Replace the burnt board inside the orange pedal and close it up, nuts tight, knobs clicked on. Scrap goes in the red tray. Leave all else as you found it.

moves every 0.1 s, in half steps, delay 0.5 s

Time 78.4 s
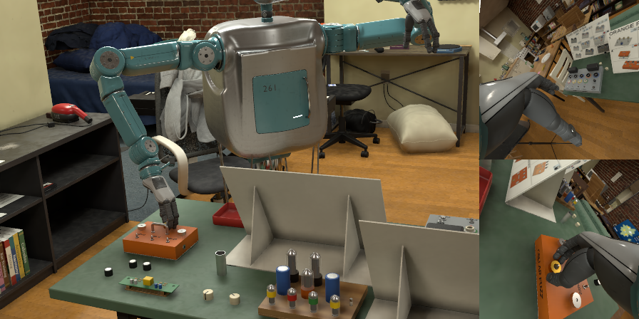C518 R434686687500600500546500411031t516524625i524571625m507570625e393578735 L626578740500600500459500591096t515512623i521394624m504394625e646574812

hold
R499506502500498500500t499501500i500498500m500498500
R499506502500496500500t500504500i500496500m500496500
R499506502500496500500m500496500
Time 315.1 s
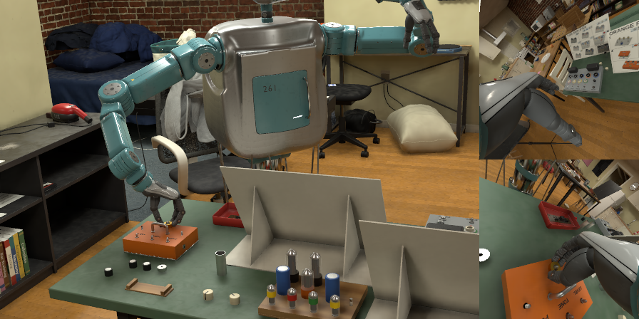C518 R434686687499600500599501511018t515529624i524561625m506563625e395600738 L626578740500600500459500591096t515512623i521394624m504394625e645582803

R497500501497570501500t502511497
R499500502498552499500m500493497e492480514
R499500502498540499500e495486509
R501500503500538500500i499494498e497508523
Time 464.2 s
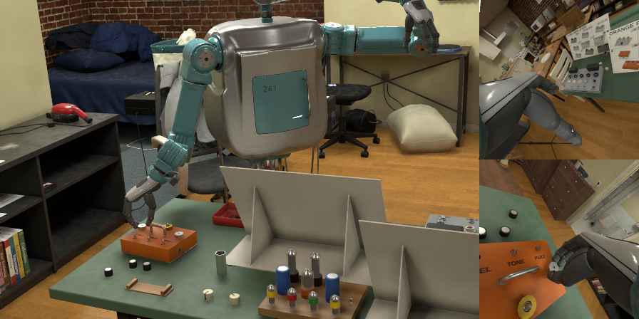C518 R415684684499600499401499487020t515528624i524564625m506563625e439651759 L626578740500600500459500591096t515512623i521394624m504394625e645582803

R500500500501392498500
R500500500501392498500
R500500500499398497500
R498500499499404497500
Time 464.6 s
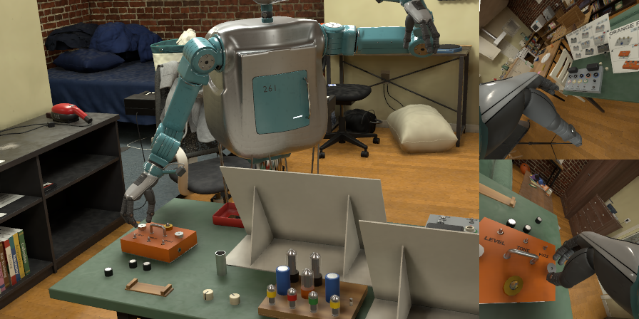C518 R415682684499600501422499437029t515525624i524569625m506568625e428648770 L626578740500600500459500591096t515512623i521394624m504394625e645582803

R498500499501410498500
R496500498501416498500
R495500497501420498500e484468450
R496498498501412498500e509518450
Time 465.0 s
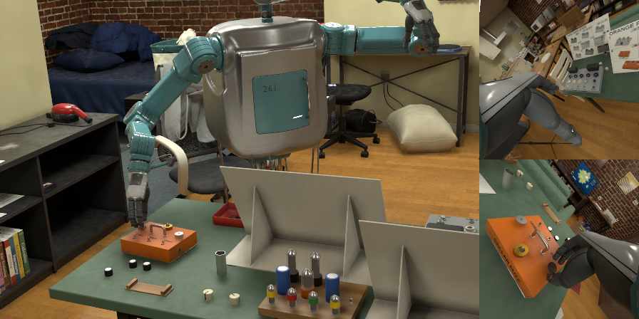C518 R415682685499600501499501400030t515524624i524569625m506569625e402625779 L626578740500600500459500591096t515512623i521394624m504394625e645582803

R501498498501402498500
R504500497501394498500
R502500496500392500500
R499498497500394500500
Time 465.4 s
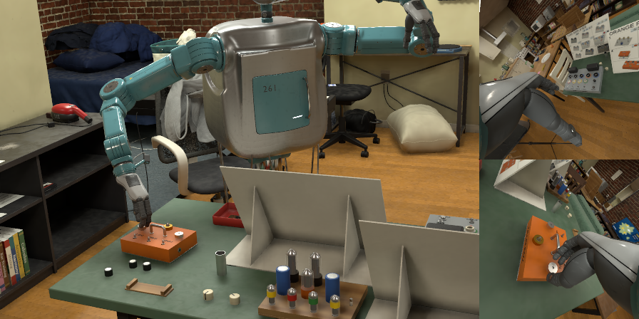C518 R414683684499600501559502419030t515524624i524569625m506569625e391609768 L626578740500600500459500591096t515512623i521394624m504394625e645582803

R497498501502396501500
R497498501502398501500
R498500499502398501500
R501500498502396501500
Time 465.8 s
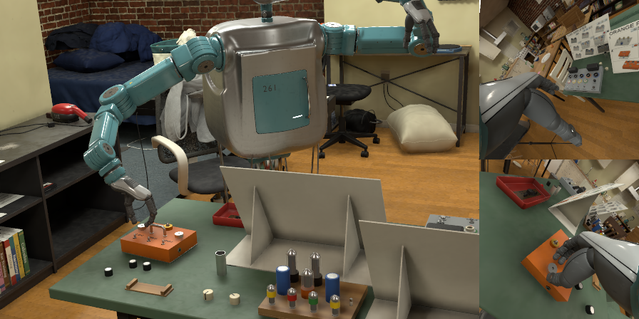C518 R415683684499600500598501482030t515524624i524569625m506569625e395611751 L626578740500600500459500591096t515512623i521394624m504394625e645582803

R503500499501394503500
R500506500501412503500
R500516500501440503500
R500520500502464501500
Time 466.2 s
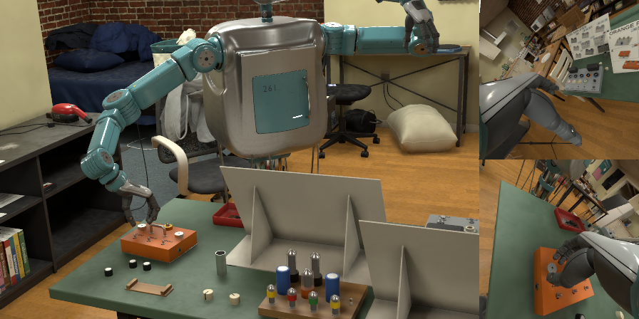C518 R415682684500600500584500555030t515524624i524569625m506569625e403612733 L626578740500600500459500591096t515512623i521394624m504394625e645582803

R500518500500478500500
R500510500499490502500
R500504500
hold
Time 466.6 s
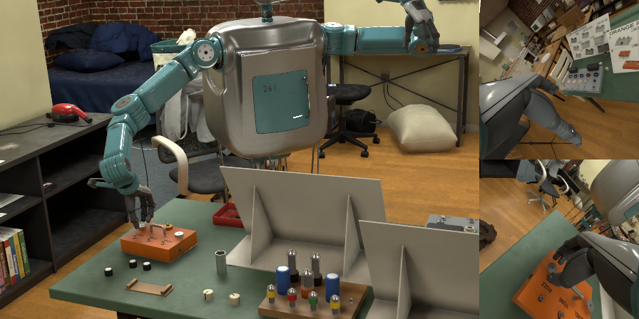C518 R415683684500600500535500594030t515524624i524569625m506569625e410614725 L626578740500600500459500591096t515512623i521394624m504394625e645582803

R500500500500500500500
Rt500502500i500499500
Rt500506500i500495500m500496500
R500500500500502500500e497492496
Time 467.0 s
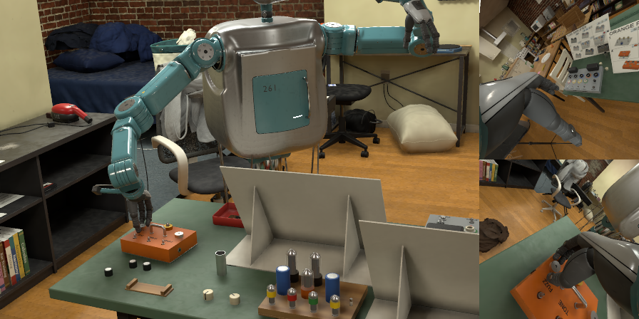C518 R415686684499600500526500597030t515524624i524569625m506569625e411615724 L626578740500600500459500591096t515512623i521394624m504394625e645582803

R500500500500504500500t500505500i500495500m500496500e496488495
R500500500500504500500t500504500i500495500m500496500e495490497
R500502500500504500500t500499500m500496500
R500500500500508500500t500503499i500499500m500499500
R500500500500536500500t501508498i499498499m500499499
R498502499500576500500t501513496i499496498m500497498
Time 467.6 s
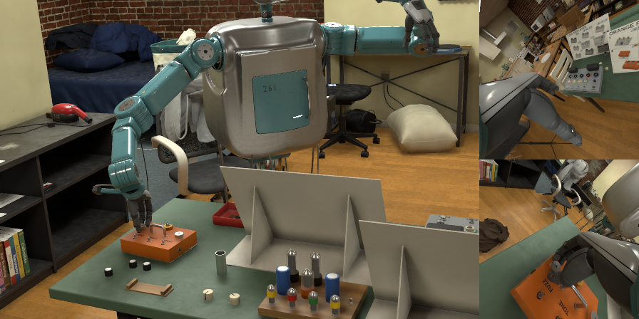C518 R415686684499600500527500596021t515529625i524565625m506565625e411614723 L626578740500600500459500591096t515512623i521394624m504394625e645582803

R498502499498600499500i499495498m500495498
R500500500498606499500i499494498
R499498502500600500500m499494498
R500500500500592500500
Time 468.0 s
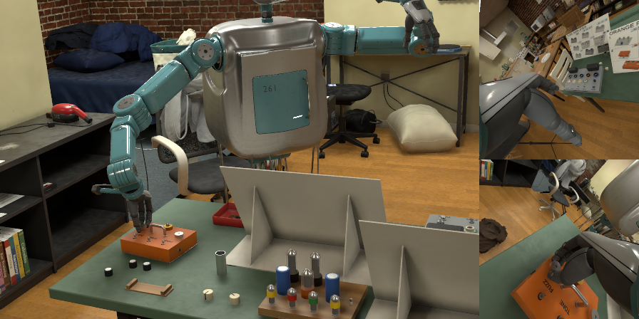C518 R415686684499600500533500594019t515529625i524563626m507564625e410613724 L626578740500600500459500591096t515512623i521394624m504394625e645582803

R500500500498588499500e456476567
R500498500498588499500
R500500500498590499500e468488580
R500500500500596500500
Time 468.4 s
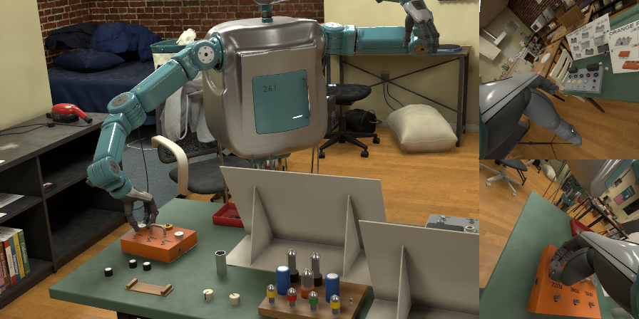C518 R415686684499600500587501549017t515531624i524563625m507564625e401611734 L626578740500600500459500591096t515512623i521394624m504394625e645582803

R497498501499600502500
R496500498497586501500t504512497i499496499
R495502493498566499500
R496504495502554501500t504510498m499491496
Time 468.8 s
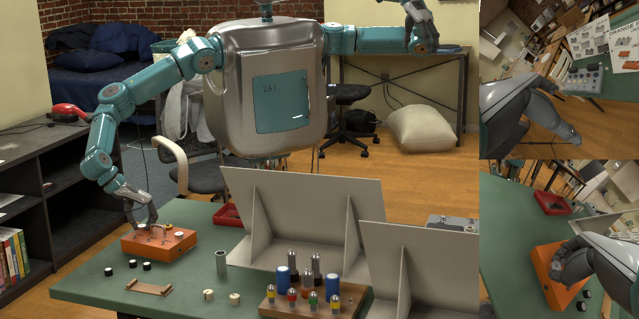C518 R415686684499600501599501485017t515531624i524562625m506563625e393606749 L626578740500600500459500591096t515512623i521394624m504394625e645582803

R498502499501550503500e489462499
R500502500500548500500t499510497m500494497e498494517
R498502499498550499500e511544547
R498502499500552500500t498508498m500494498e531590569
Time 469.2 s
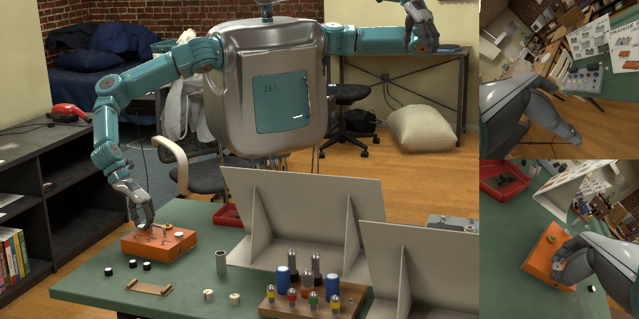C518 R415686685500600500570500428017t515532624i524562625m506566626e389602762 L626578741500600500459500591096t515512623i521394624m504394625e645582803

R498502499499552502500t498506498i499496499m501495498
R498502499499562502500
R497502501500582500500i499497499
R497502501500600500500
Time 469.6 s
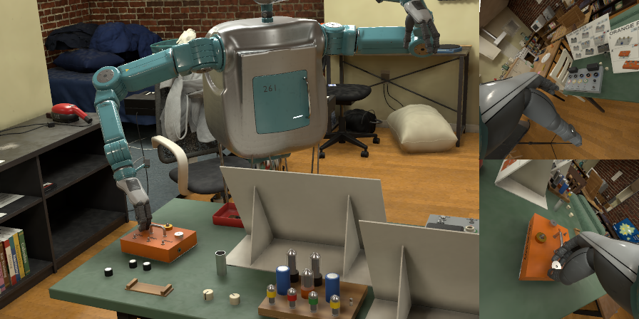C518 R415686685500600501539501408016t517532624i524562625m506564625e389602766 L626578740500600500459500591096t515512623i521394624m504394625e645582803

R497502501499606502500t499508498i499496499
R497502501501606503500t499509498i499495499m499493498
R496502503501606503500t499510497m499493497
R496502503501608503500e591556429
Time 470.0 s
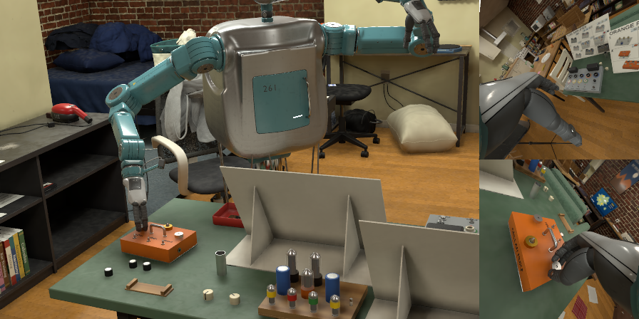C518 R415686684500600500496500400017t516532624i524562625m507565625e401624778 L626578740500600500459500591096t515512623i521394624m504394625e645582803

R496502503501608503500
R498500504502586501500
R500500504502544501500
hold
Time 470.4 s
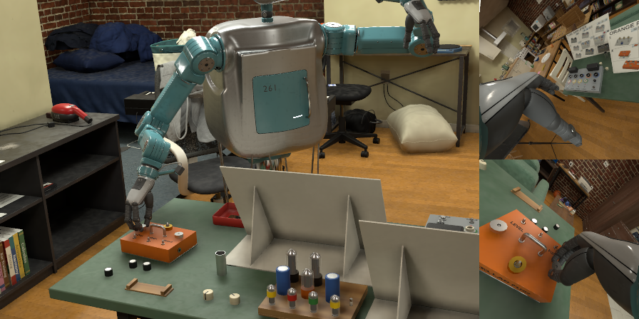C518 R416686684501600500427500432017t516532624i524562625m506565625e424645772 L626578740500600500459500591096t515512623i521394624m504394625e645582803

hold
hold
Rt499505499i499497499m500496499
R496498503502496501500t500501500i500499500m500499500
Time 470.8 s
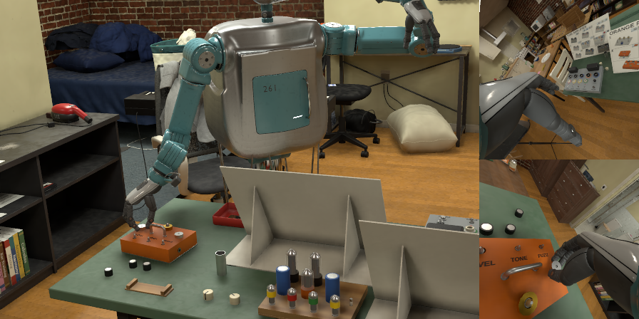C518 R416686684500600499400500493016t516532624i524562625m506564625e438651758 L626578740500600500459500591096t515512623i521394624m504394625e645582803

R498492504502490501500t500499500i500501500m500501500
R498486504502484501500t500499500i500502500m500502500
R496484503500474500500t500498500i500502500m500502500
R497484501500460500500t500497500i500502500m500503500
R497490501500432500500t500496500i500505500m500503500e438478555
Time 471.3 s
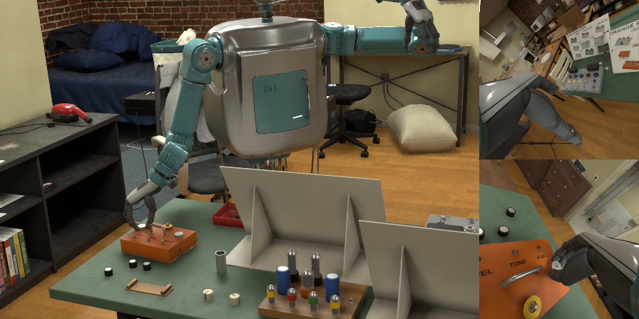C518 R416686684500600500400500495017t516532624i524562625m506565625e438651758 L626578740500600500459500591096t515512623i521394624m504394625e645582803

R498496499500404500500t499496500e413460576
R499500502501390498500t499497500i499503500
R499500502501388498500
R500498500501388498500
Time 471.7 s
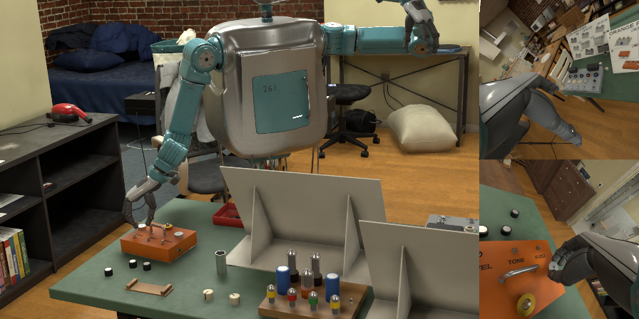C518 R415683684499600500402499481021t516530624i525565626m506567625e433649762 L626578740500600500459500591096t515512623i521394624m504394625e645582803

R499498497499390497500t500499500e396388516
R498498499499400497500
R498498499499412497500
R500500500499418497500
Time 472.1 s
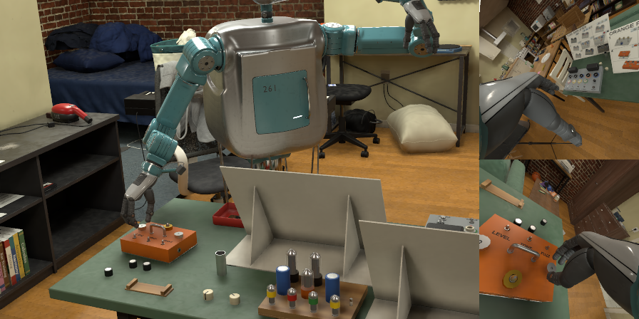C518 R415683685499600501437500422029t515526624i524569626m506569625e414638777 L626578740500600500459500591096t515512623i521394624m504394625e645582803

R497500496498426499500e461418442
R496498495500430500500e489476458
R497498496500428500500e513532473
R501498498501412498500e519542456
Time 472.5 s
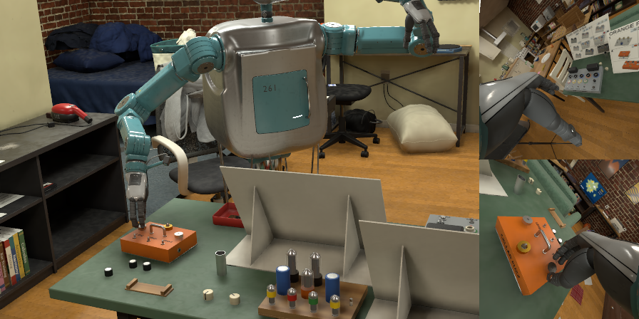C518 R415682685499600501509501400030t515525624i524569626m506569625e395615775 L626578740500600500459500591096t515512623i521394624m504394625e645582803

R503500499501396498500
R502500496501388498500
R499500497500388500500m501500500
R498498499500394500500
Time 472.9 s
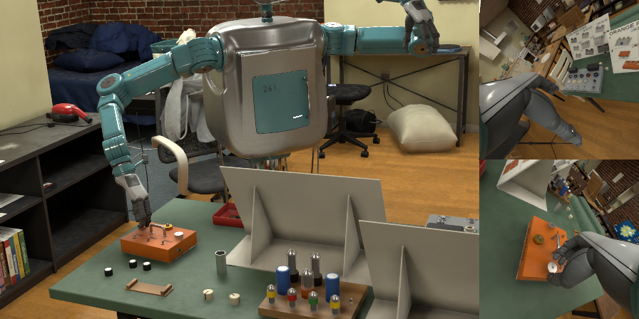C518 R414682684498600501560502420030t515525624i524569626m506569625e391608766 L626578740500600500459500591096t515512623i521394624m504394625e645582803

R497498501501398503500
R498500499501398503500
R498500499501396503500
R498506499502416501500
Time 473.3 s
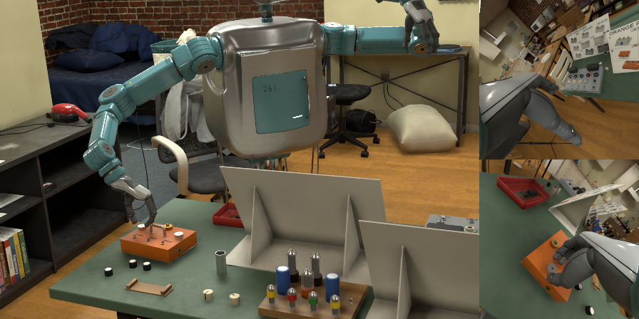C518 R415683684500600500599500483030t515525624i524569626m506569625e395610748 L626578740500600500459500591096t515512623i521394624m504394625e645582803

R500516500501444503500
R500520500501466503500
R500516500501480503500
R500510500
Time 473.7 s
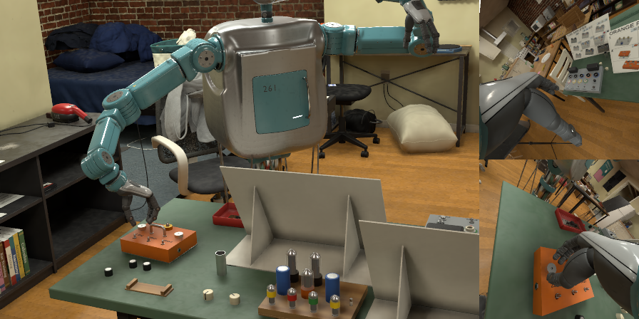C518 R415682684500600500582500557030t515525624i524569626m507569625e404612731 L626578740500600500459500591096t515512623i521394624m504394625e645582803

R500506500500498500500
hold
R500500500
Rt500501500i500497500m500498500
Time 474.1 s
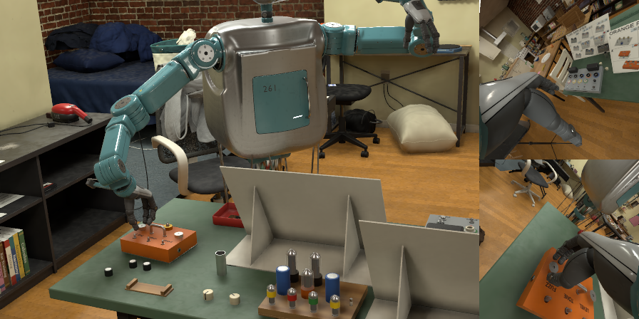C518 R415685684500600500555500584030t515525624i524569626m507569625e409614726 L626578740500600500459500591096t515512623i521394624m504394625e645582803

Rt500504500i500494500m500495500
R500500500500502500500i500494500
R500500500500504500500i500494500m500495500
Rt500503500m500495500
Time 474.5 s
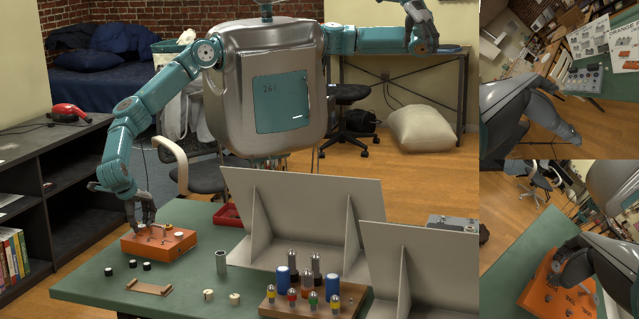C518 R415686684500600500553500585030t515525624i524569626m507569625e410615726 L626578740500600500459500591096t515512623i521394624m504394625e645582803

R498500499500504500500t500503501i500499500m500499500
R498500499500508500500t500501500
R498500499499538502500t500504499i499494498m499496498
R500502500499574502500t501509497i499491497m499492497e467488536
R500500500498596499500t501514495i498489496m499490496
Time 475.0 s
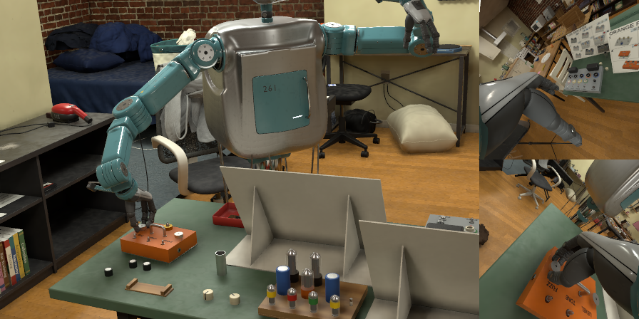C518 R415686684500600501554500584021t515528624i524563626m507564626e409615726 L626578740500600500459500591096t515512623i521394624m504394625e645582803

R498500499498600499500i498491497m500492497
R498500499498600499500t502514496i498491498
R498498499498598499500
R498500499498598499500
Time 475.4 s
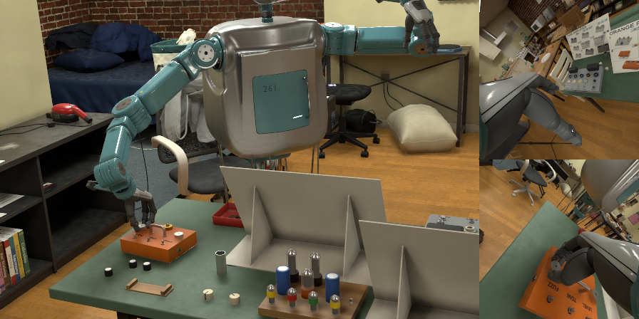C518 R415686684499600500570501571018t515530624i524563626m506563625e406614730 L626578740500600500459500591096t515512623i521394624m504394625e645582803

R498500499498600499500
R497500501500598500500
R496500500499596502500e481474565
R495502497499588502500
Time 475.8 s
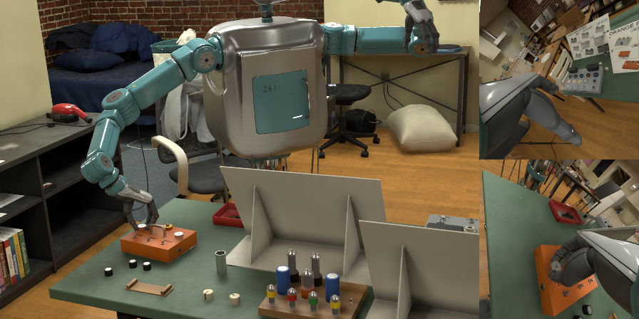C518 R415686684499600500600501507016t515531624i524561626m506562625e396609745 L626578740500600500459500591096t515512623i521394624m504394625e645582803

R498502499500574500500i498489496m499490496e489476533
R499500502498566499500e506520544
R499500502498566499500e529570564
R499500502500574500500
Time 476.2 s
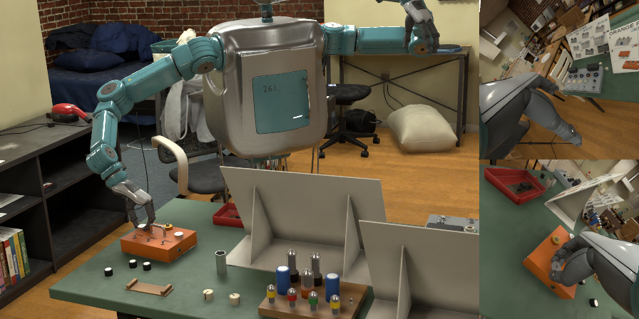C518 R415686685499600501580501440016t513531624i524561626m508563626e391606761 L626578741500600500459500591096t515512623i521394624m504394625e645582803

R499500502499582502500
R499500502499592502500
R499500502499598502500
R499500502500600500500m500493497
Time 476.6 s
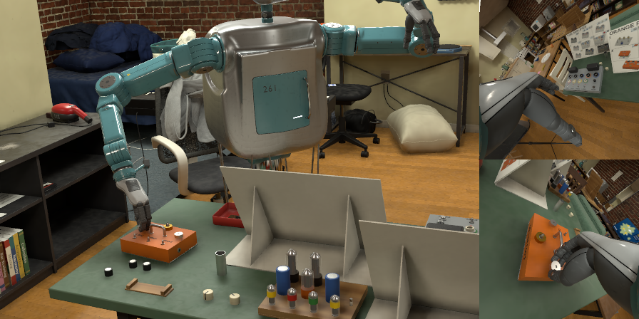C518 R415686684500600500537501407016t515531624i525561626m506562625e392609771 L626578740500600500459500591096t515512623i521394624m504394625e645582803

R499500502500596500500
R502500501501564503500
R502498501501524503500
hold
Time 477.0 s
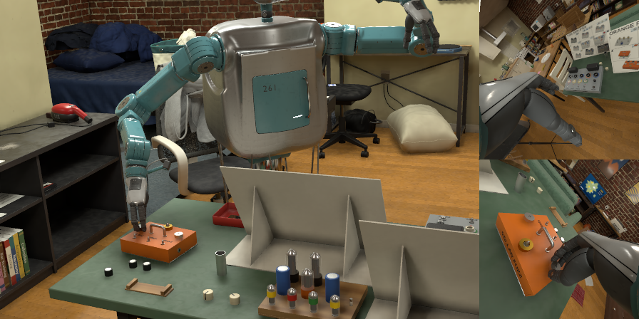C518 R415686684500600500475500403016t516531624i525561626m506562625e409633779 L626578740500600500459500591096t515512623i521394624m504394625e645582803

R499500502500500500500
R499500502500502500500
R499498502500518500500
R499500502500536500500
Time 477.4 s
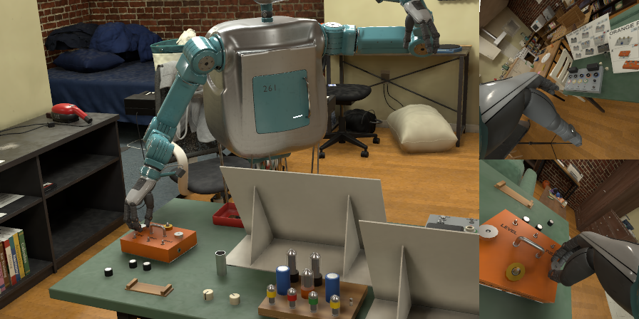C518 R415686684499600500427500432016t515531624i525561626m507562625e423644774 L626578740500600500459500591096t515512623i521394624m504394625e645582803

R499500502500546500500
R501498503500546500500
R501498503502530501500
R500500500502512501500
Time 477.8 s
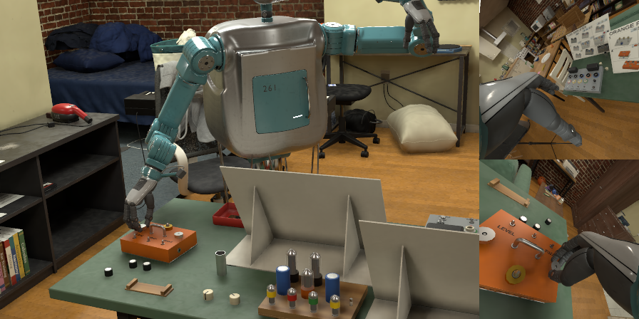C518 R415686684499600500425500434016t515531624i525561626m507562625e425645773 L626578740500600500459500591096t515512623i521394624m504394625e645582803

Rt504514496m499492497
R499498502
R499498502500502500500
R499500502500518500500
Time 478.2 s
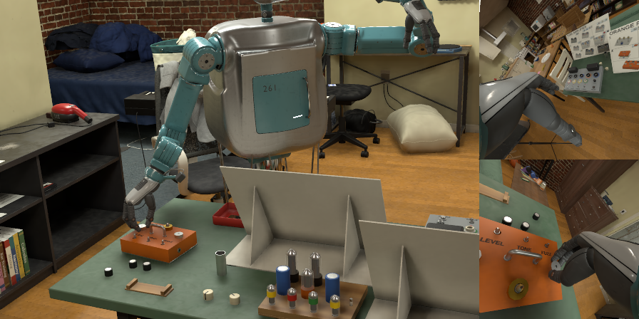C518 R415686684500600500408500460016t514531624i525561626m507562625e433649767 L626578740500600500459500591096t515512623i521394624m504394625e645582803

R499500502500536500500e523508469
R500498500500546500500t505514496
R502498501500548500500
R501500503500532500500
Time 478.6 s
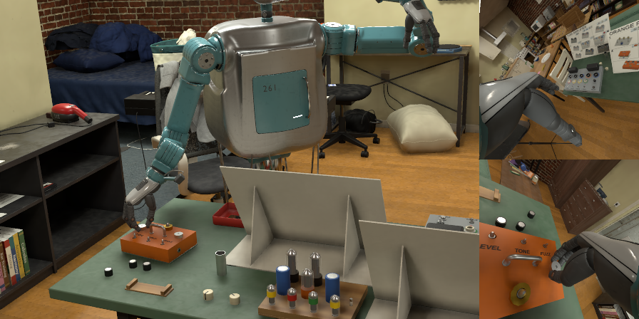C518 R415686684500600500407500463016t514531624i525561626m506562625e433650766 L626578740500600500459500591096t515512623i521394624m504394625e645582803

hold
Rt507514496
hold
Rt506512497i498492498m500494498
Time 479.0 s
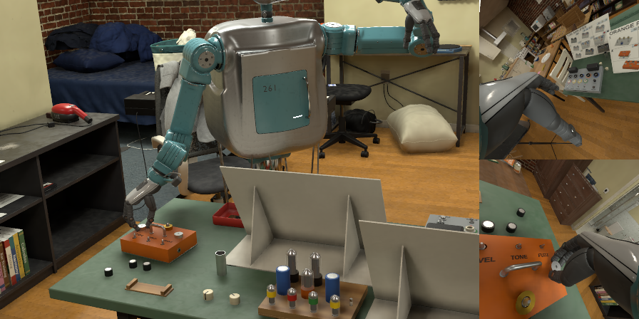C518 R415686684500600500401500488016t513530624i525561626m506562625e440651758 L626578740500600500459500591096t515512623i521394624m504394625e645582803

R500498500t502504499i499497499m500498499
R500498500500498500500t500499500i500501500m500501500
R500492500500494500500t500499500m500501500
R500486500500488500500t500498500i500501500m500502500
R500482500500476500500t500498500i500502500m500502500
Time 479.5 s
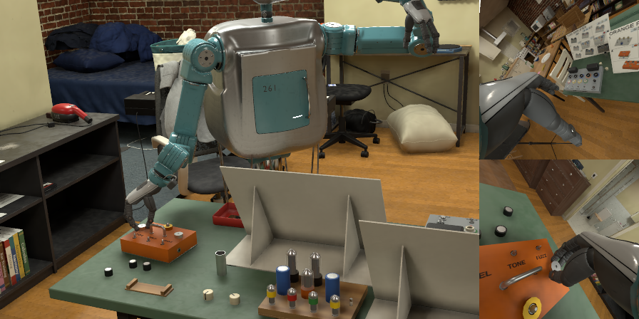C518 R415686684500600500400500498017t513530624i525561626m507562626e441651757 L626578740500600500459500591096t515512623i521394624m504394625e645582803

R500484500500464500500t500495500i500506500m500506500
R500490500500444500500t501496500i499507499e449486547
R500496500500422500500t502498500i499505499
R499500502500412500500
R497500501500410500500
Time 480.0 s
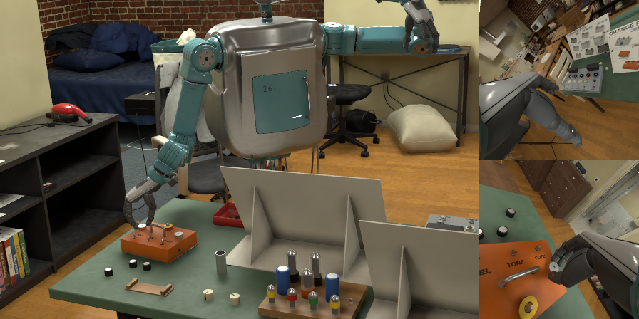C518 R415683684500600500401500488021t513528624i525563626m507564626e439651759 L626578740500600500459500591096t515512623i521394624m504394625e645582803

R498500499501408498500
R500500500501408498500i500499500
R500498500499410497500e408414523
R498498499499410497500
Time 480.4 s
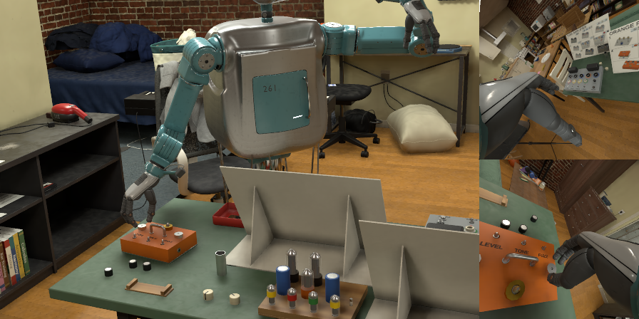C518 R415682685499600500420499440030t514525624i524570625m507569626e426646771 L626578740500600500459500591096t515512623i521394624m504394625e645582803

R498500499501410498500
R498500499501414498500
R496506498499430497500
R497514496498450499500
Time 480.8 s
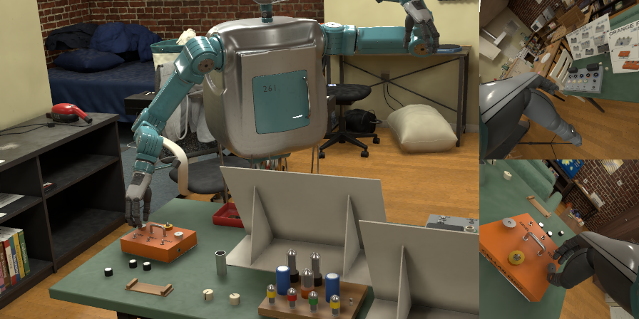C518 R415682685499600501475501403030t515525624i524569625m507569626e408632779 L626578740500600500459500591096t515512623i521394624m504394625e645582803

R497516496498468499500
R498514499498482499500
R498508499500492500500
R500504500
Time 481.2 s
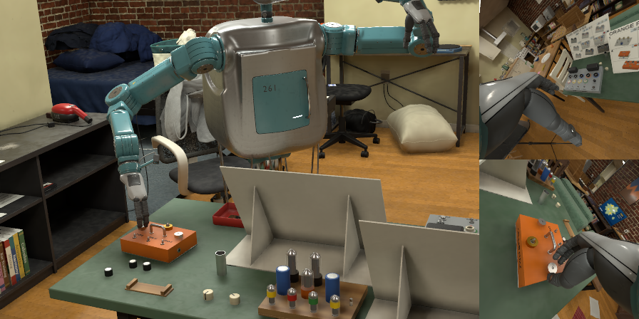C518 R415683685499600501535501406030t515525624i524569625m507570626e392611773 L626578740500600500459500591096t515512623i521394624m504394625e645582803

hold
R500500500500500500500i500501501
R500500500i500502501
Ri500500501m500497499
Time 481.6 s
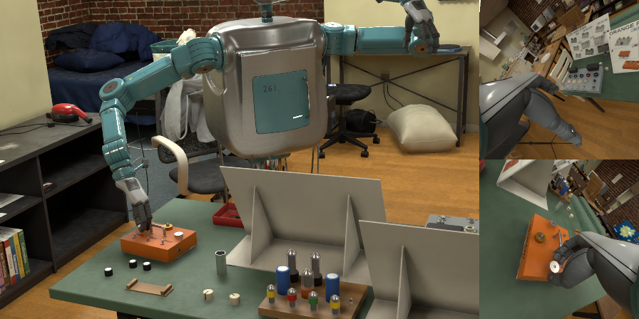C518 R415686684499600500550500413029t515525624i524568625m507570626e391609769 L626578740500600500459500591096t515512623i521394624m504394625e645582803

Rt500504501i500494500m500494500
R500502500500502500500i500493500
R500502500500504500500t500504500i500493499m500495500
R500500500500504500500t500506500m500496500
R499500502500504500500t501505499i499497499m500498499
R499500502500508500500t501508498i499495499m500497499
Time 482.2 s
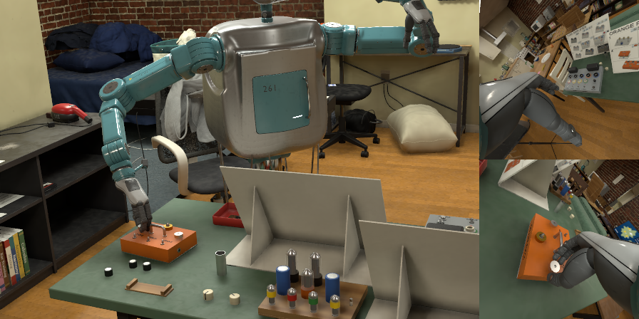C518 R415686684499600500550500413027t515525624i524568626m507567625e392609769 L626578740500600500459500591096t515512623i521394624m504394625e645582803

R502500501500530500500t501511496i499493498m500495497e517534527
R502500501500556500500e538568548
R500500500500572500500t502512497i498492498m499493498
R500498500500574500500t504513497i498492498m499493498
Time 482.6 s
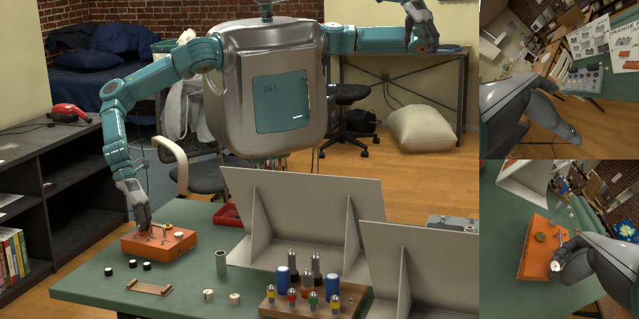C518 R415686684499600500548500412019t515529625i524563626m507563626e392609769 L626578740500600500459500591096t515512623i521394624m504394625e645582803

R498498499499552502500t506510498i498493498m499494498
Rt507512497i498491497m500494497
Rt508513496m500494497
R500498500500500500500t508515496i498491497m500493497
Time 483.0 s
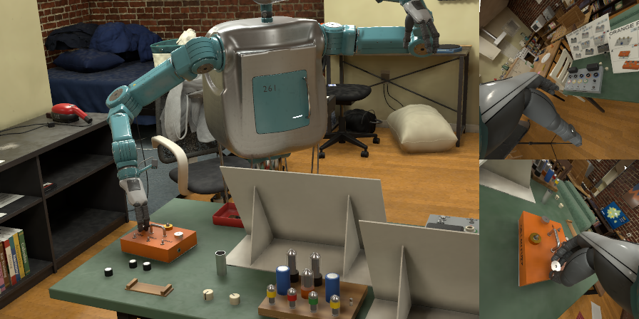C518 R415686685500600501515501401016t512531624i525562625m507562625e398621777 L626578740500600500459500591096t515512623i521394624m504394625e645582803

R500498500500502500500t509515496
R500498500500518500500
R502498501500536500500i498490497
R502498501500546500500
